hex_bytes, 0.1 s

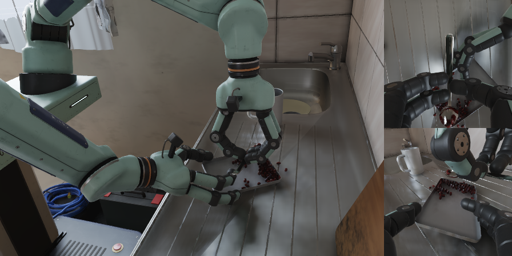R 16 429 589, 79 40 47, 46 13 -88, 86, tips 0 -59 176, 15 31 176, -15 67 177. L 77 376 551, -1 99 -14, -93 4 35, 0, tips 0 14 159, 15 -8 160, -15 -8 160. Camera 469, -5 47 88, 99 11 0

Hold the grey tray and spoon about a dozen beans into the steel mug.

7F68018027F67EA7F189580080080080080080080080080080D7FC7F07F47D981AFF2800800800800800800800800800
